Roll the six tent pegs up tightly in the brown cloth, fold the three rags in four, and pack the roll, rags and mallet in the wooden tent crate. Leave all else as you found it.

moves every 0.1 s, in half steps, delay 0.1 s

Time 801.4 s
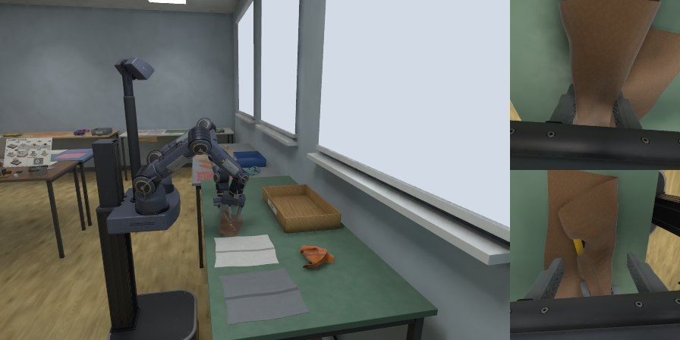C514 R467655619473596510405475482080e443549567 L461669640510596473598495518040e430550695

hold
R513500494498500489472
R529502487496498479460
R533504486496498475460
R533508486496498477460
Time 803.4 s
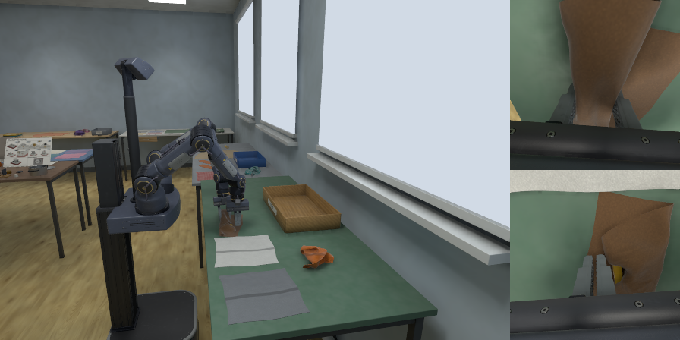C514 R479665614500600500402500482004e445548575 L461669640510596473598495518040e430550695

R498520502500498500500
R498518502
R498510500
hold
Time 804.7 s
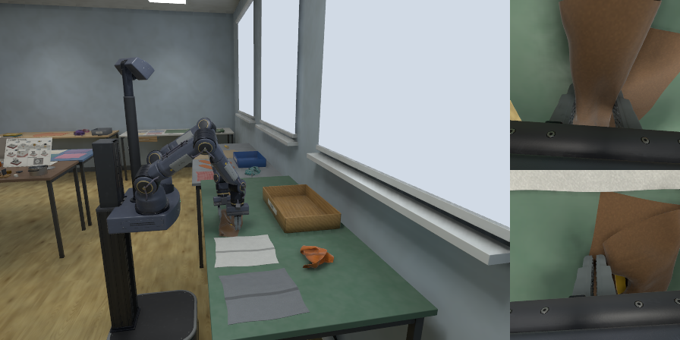C514 R479670614500600500402500481004e447551576 L461669640510596473598495518040e430550695

R498502502
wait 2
L498494502
L498490502
L498486500
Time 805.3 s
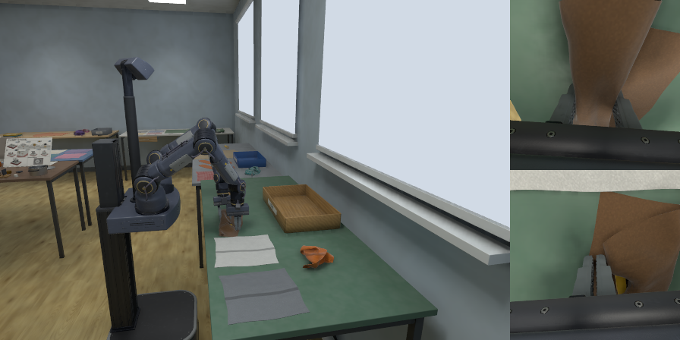C514 R479671614500600500402500481004e447551576 L461669640510596473598495518040e430549695

L500486500
hold
L498494500
hold
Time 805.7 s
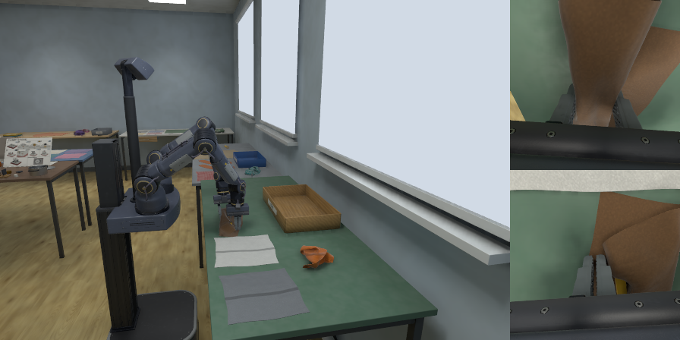C514 R479671614500600500402500481004e447551576 L461667640510596473598495518040e429548696

hold
hold
R500502502
R502502502
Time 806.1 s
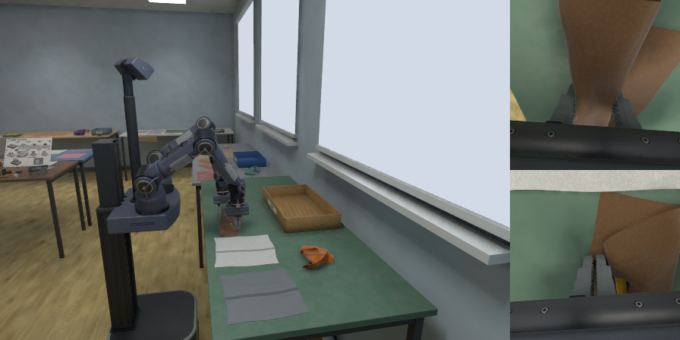C514 R479671614500600500402500481004e447551576 L461667640510596473598495518040e429548696

R506500503
R507500505
R507502505
R507502505
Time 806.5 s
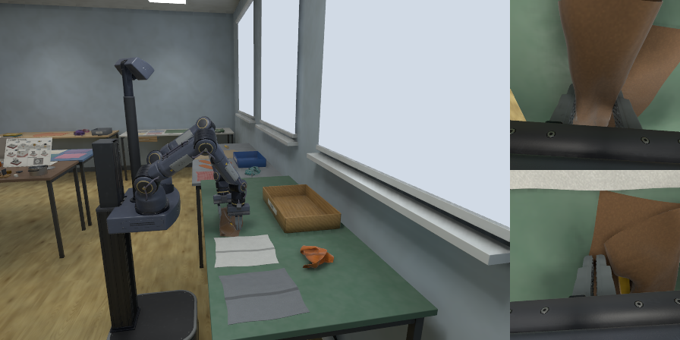C514 R480671615500600500402500481004e448552576 L461667640510596473598495518040e429548696

R507500505
R507500505
R507500505
R507502505
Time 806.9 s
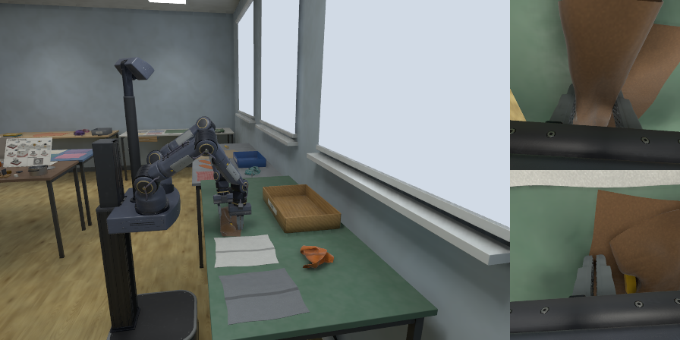C514 R482671615500600500402500481004e449552577 L461667640510596473598495518040e429548696

R507500505
R507500505
R507502505
R507500505
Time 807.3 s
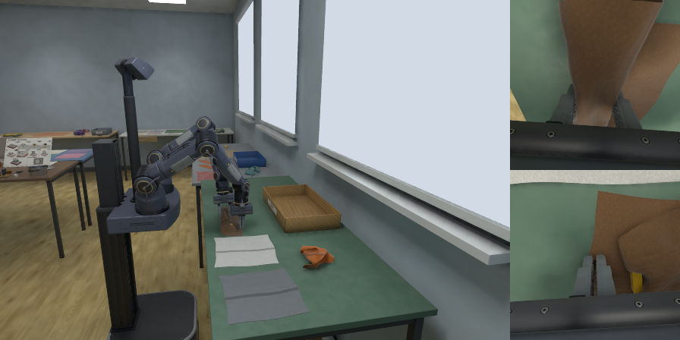C514 R484671616500600500402500481004e449553577 L461667640510596473598495518040e429548696

R507500505
R507502505
R508500503
R508500503
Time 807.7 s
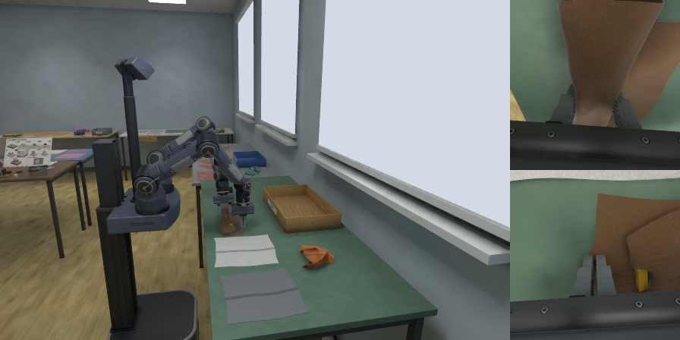C514 R486671617500600500402500481004e450554578 L461667640510596473598495519040e429548696

R508502503
L498500502498500500496
hold
hold
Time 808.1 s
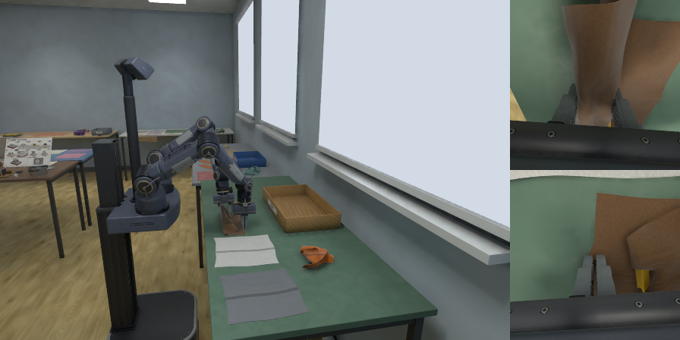C514 R487671618500600500402500481004e451555578 L461667640510596472598495519038e429548696

hold
hold
hold
hold
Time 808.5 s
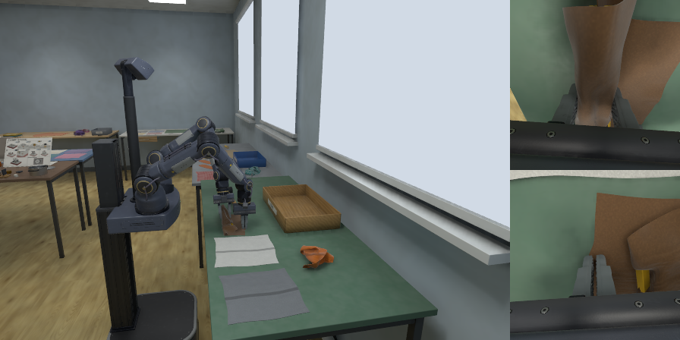C514 R487671618500600500402500481004e451555578 L461667640510595472598495519037e429548696

hold
hold
L498500500500500500506
hold
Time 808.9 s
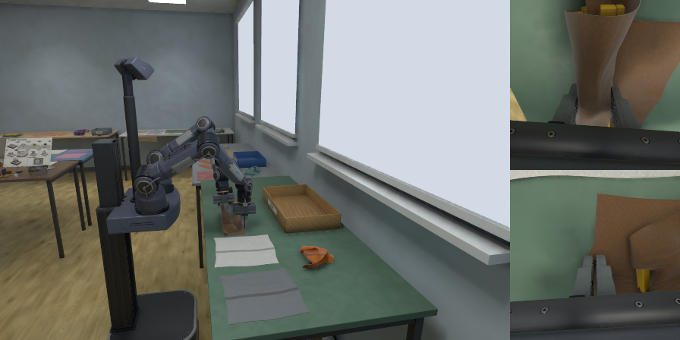C514 R487671618500600500402500481004e451555578 L461667640510595472598495519037e429548696

hold
hold
R498484500500500500505
R498468502502500500513
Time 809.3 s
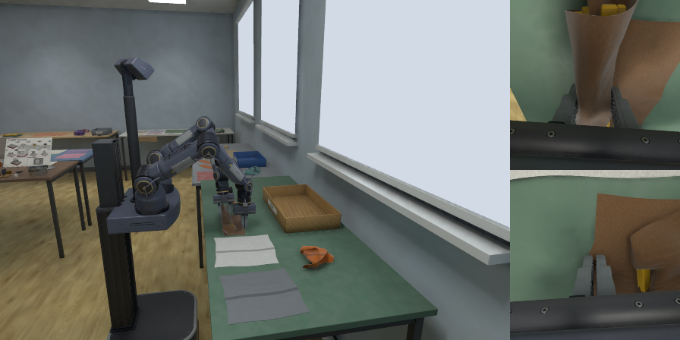C514 R487671618500600500402500481004e451555578 L461667640510595472598495519037e429548696

R494460501
R486462501504500499525
R480464500508502499500
R474466499510502502524
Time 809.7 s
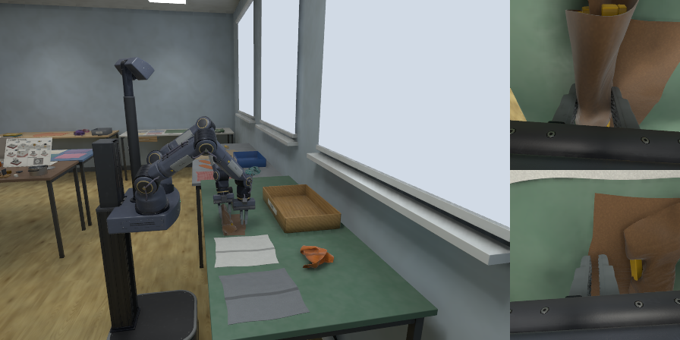C514 R486664618500600501402500481016e447551576 L461667640510595472598495519037e429548696

R471468501512500502500
R473470501510500502500
R482480501506500501500
hold
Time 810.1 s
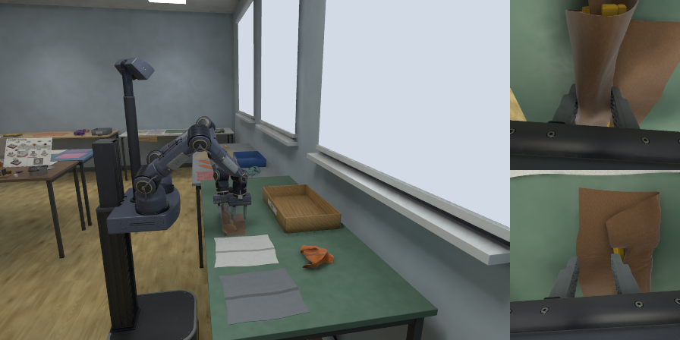C514 R481657618499600509402501482040e442546570 L461667640510595472598495519037e429548696

hold
hold
hold
R488492498507500495505 L498500502498502510500
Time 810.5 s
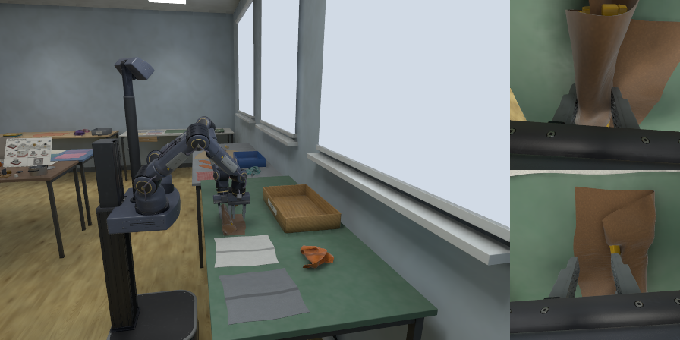C514 R480656618499599510402501482040e441545569 L461667640510595472598495519037e429548696

R476486498512500490511 L496498501496502522500
R470484497511500486500 L496498501495500528500
R472486499507500485516 L494498499495500528500
R470488497503500484500 L494498499495500530506
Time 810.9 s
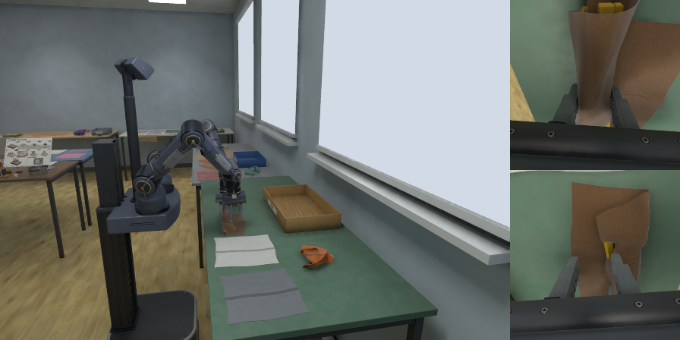C514 R476654617506598517402509482044e437541566 L461666640496595470598510518036e431553703

R472490497503500484511 L494498501493500529500
R472494497503500484500 L494498501493500527500
R472498495503500484505 L494498501495500528506
R472500497503500482500 L494496499495500528500
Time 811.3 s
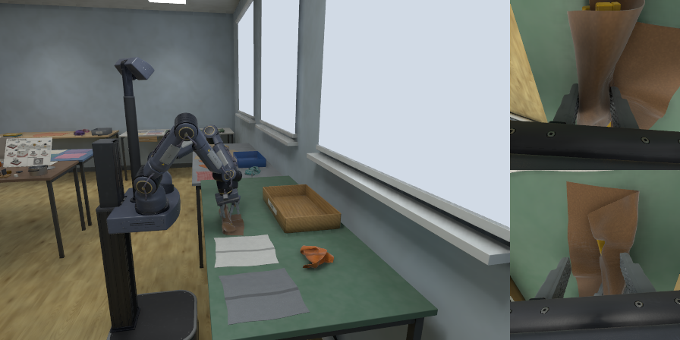C514 R470652617518597519404521482067e430535567 L460665640478591466594530517035e435562708

R474500497503500484506 L494498499495500526506
R478502498501500486500 L496498501496500522500
R480504500501500492500 L496498501497500518506
R475508504503498496500 L496498501495500515500
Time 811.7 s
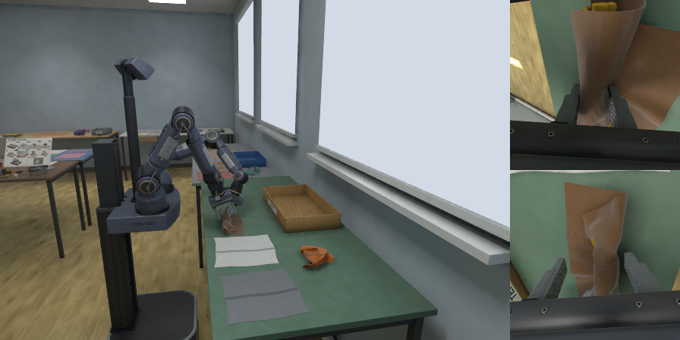C514 R466653616528594521407532483073e425528578 L460665640462585463587546516033e438569709

R480506500501500492500e481484616 L496498499497500516500
R484500511501500486500e471492649 L496496501496500520500
R488498520501502482500e469506649 L496496501496500524506
R487500528503500482500e470516629 L496496499495500526500
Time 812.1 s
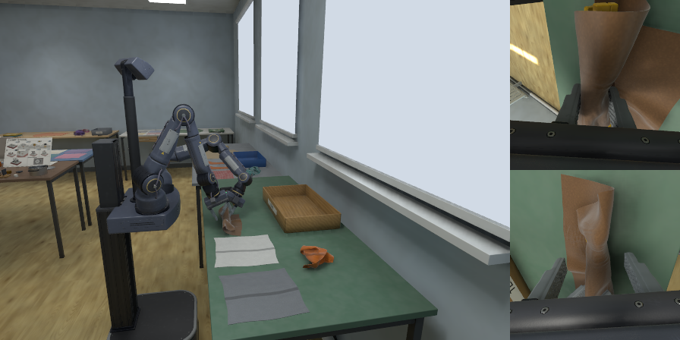C514 R462654618534591522409538483073e421525600 L460664640451578461580557515031e440575708

R489500528503500482500e473520601 L496494499495500526506
R491498529501500486500e474518575 L496494497493500525500
R491498529500500490500e477514557 L496494499493500525506
R490500531501500496500e481510537 L496496499495500526506
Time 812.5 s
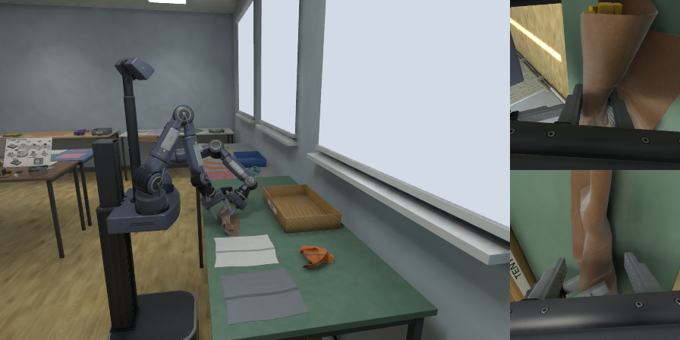C514 R460654624544586524414549484073e414528623 L459663640437566458568572512027e442584706

R492502531 L498496498495500526506
R494502531 L496498497495500526506
R493500529 L496498499495500526500
R493500517
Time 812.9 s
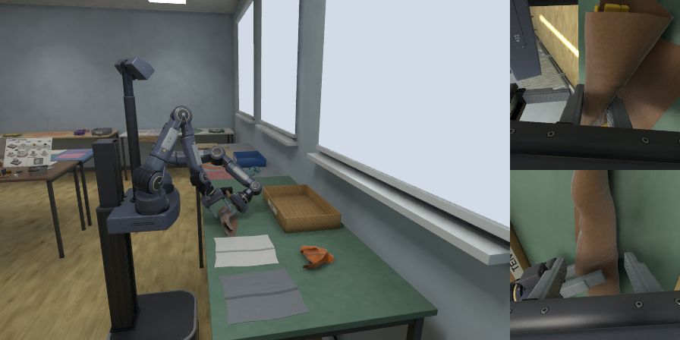C514 R459654631545586524415549484073e410530630 L459663640426551456553584510026e444593702

hold
L498496500500500500500
L498498500
hold
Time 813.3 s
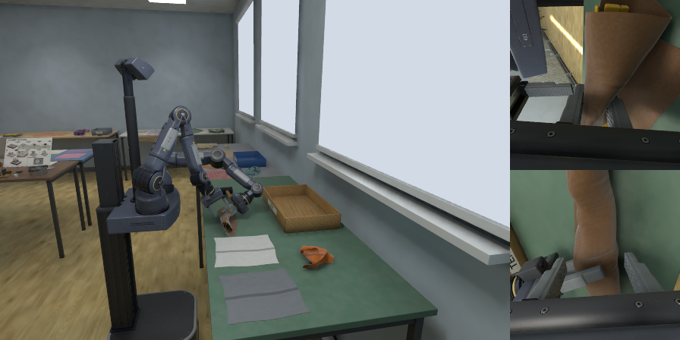C514 R458654632545586524415549484073e409530631 L459663640424548456549587509026e444597701

R498498500
R498498500500500500503
R502502502499500504500
R509506504498500512500 L498500500
R514508503497500516500 L498502500
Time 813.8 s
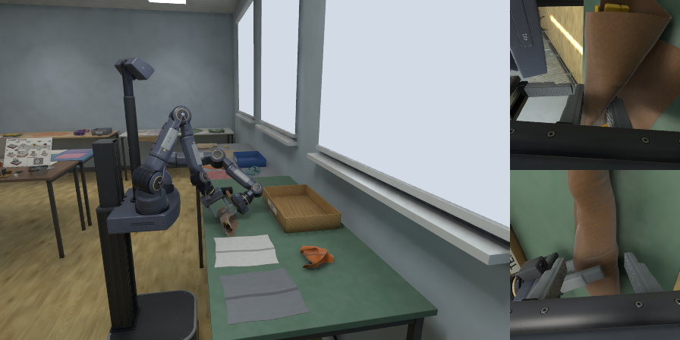C514 R458654632544587524414548484073e409530630 L459663640424548456549587509026e444597701

R514510501497500518500 L498504500
R510514502497500516500 L498504500
R506516501498500512500
R502520500498500512500 L498504500
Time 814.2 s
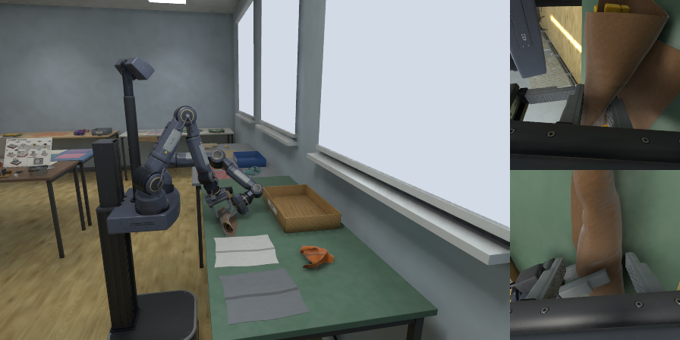C514 R462657633533592522409537483076e419528617 L459664640424548456549587509026e444598701

R500522500498500512500
R502516500499500508500 L498504500
hold
hold
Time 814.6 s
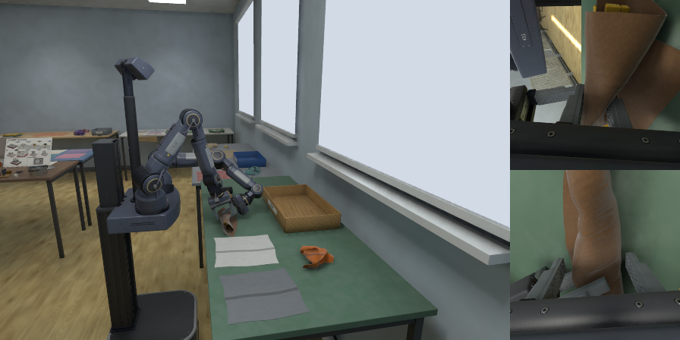C514 R462661633526594520406530482076e427531610 L459664640424547456549587509026e444598700

hold
hold
R498502500
R498506500
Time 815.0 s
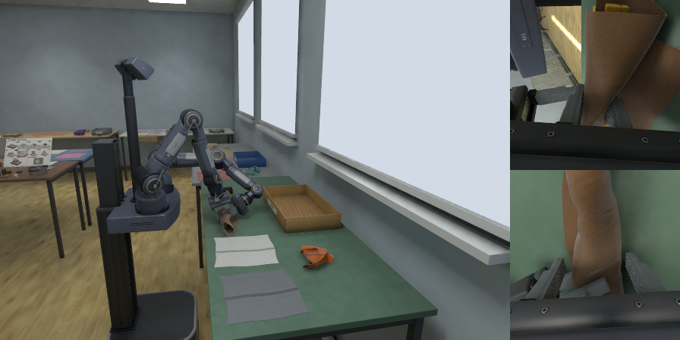C514 R462661633526594520406530482076e427531610 L459664640424547456549587509026e444598700

R498508500
R498508500
R496508499
R496508499
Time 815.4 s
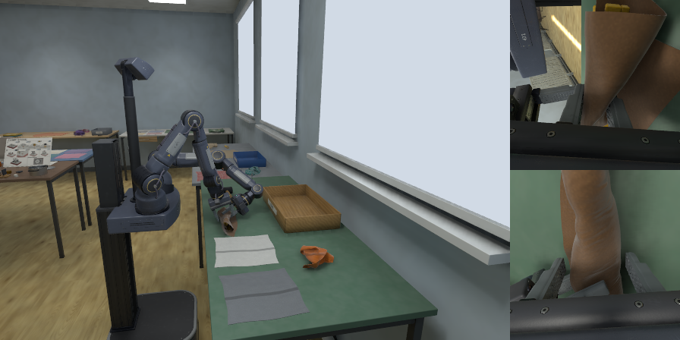C514 R462663633526594520406530482076e427532612 L459664640424547456549587509026e444598700

R498508500
R498508500
R498510500
R498508500
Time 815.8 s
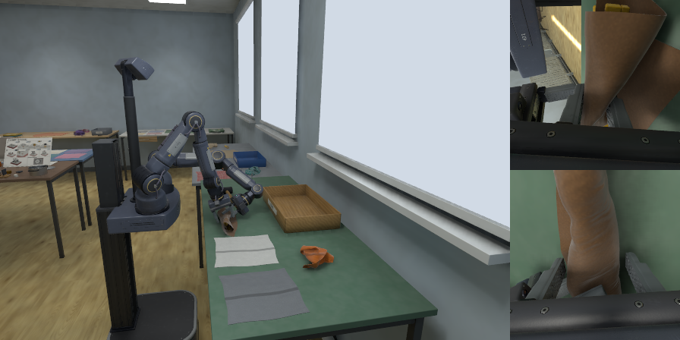C514 R462665633526594520406530482076e428534615 L459664640424547456549587509026e444598700

R498506500
hold
hold
R498498500500500500493
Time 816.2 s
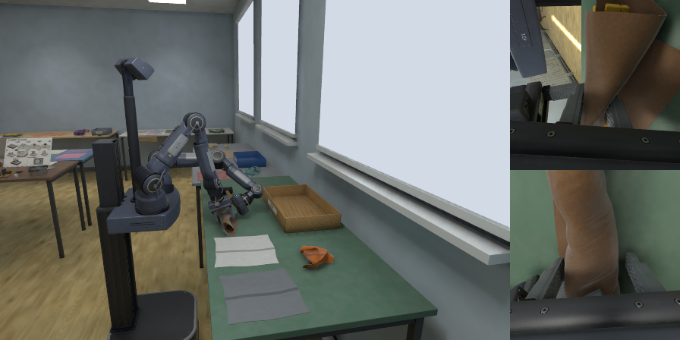C514 R462667633526594520406530482076e429535617 L459664640424547456549587509026e444598700

R498500500
R500502500500500500485
hold
R500500500500500500493
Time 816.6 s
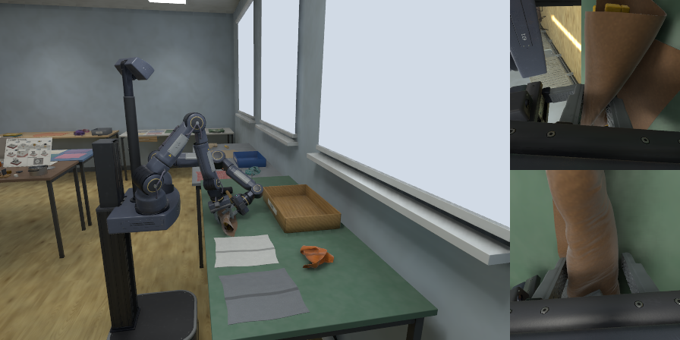C514 R462667633526594520406530482061e429535617 L459664640424547456549587509026e444598700

R500500500
R500502500
hold
hold
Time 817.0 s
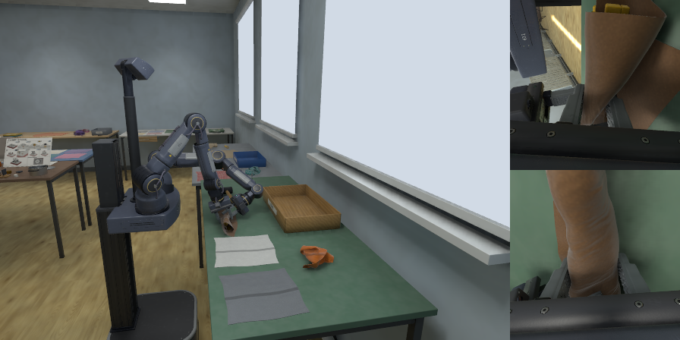C514 R462667633526594520406530482054e429536617 L459664640424547456549587509026e444598700

R498498500
hold
hold
R498498500500500500496
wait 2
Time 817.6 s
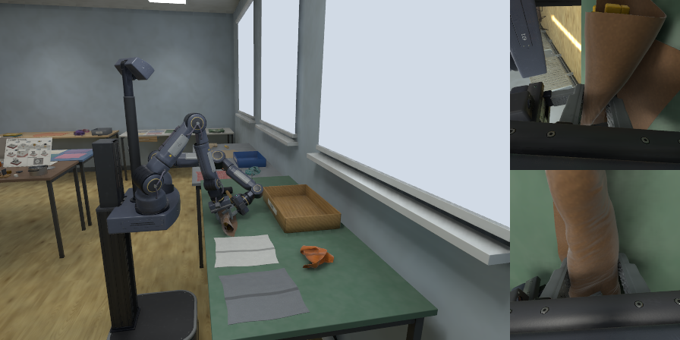C514 R463667633526594520406530482054e429535617 L459664640424547456549587509026e444598700

R498500500500500500496
R498500500500500500496
hold
R498498500500500500496
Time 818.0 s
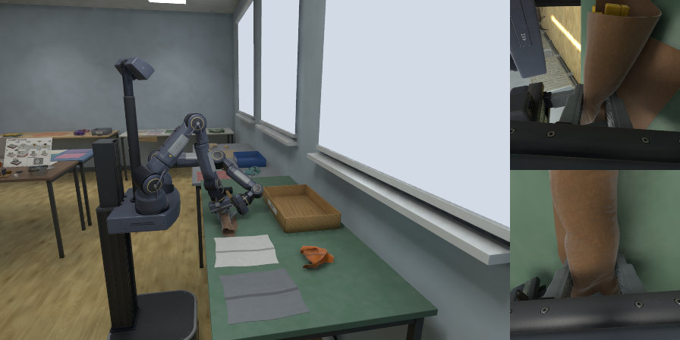C514 R462667633526595520406529482048e430536616 L459664640424547456549587509026e444598700

hold
R500498500500500500496
hold
hold
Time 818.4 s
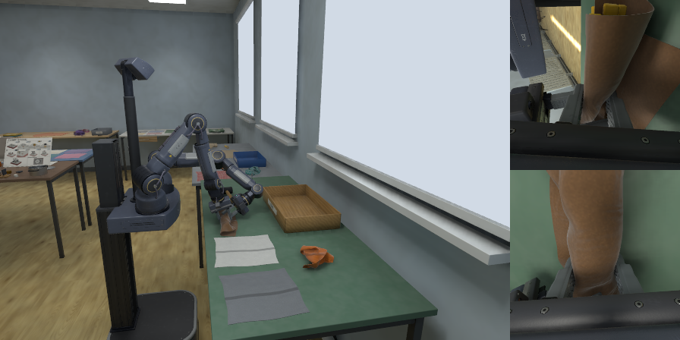C514 R463667633525595520406529482044e430536616 L459664640424547456549587509027e444598700

R498498502500500498496
hold
hold
hold
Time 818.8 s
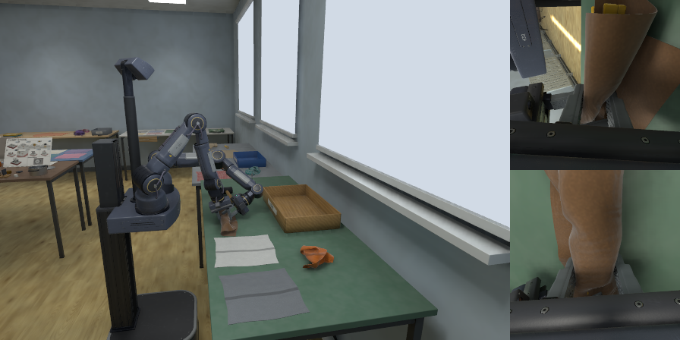C514 R463667633526595520406529483043e430536616 L459664640424547456549587509027e444598700

R496498499500500500496
L498504500500500500490
L498502500
L496500499500500498513
hold
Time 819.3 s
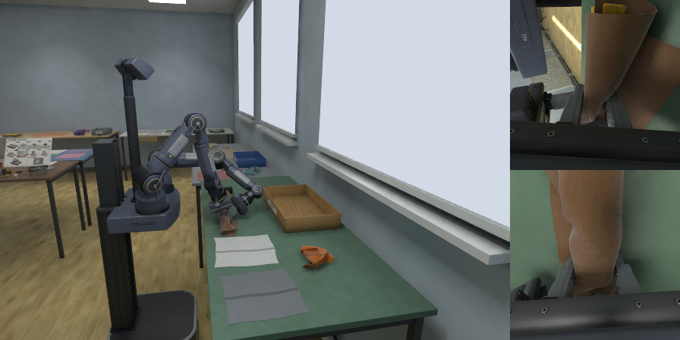C514 R463667633526595520406529483043e430536617 L459664640423547456548587509026e444599700

L496498499
R498500500 L496498499500498500500
R500500500500500500496
hold
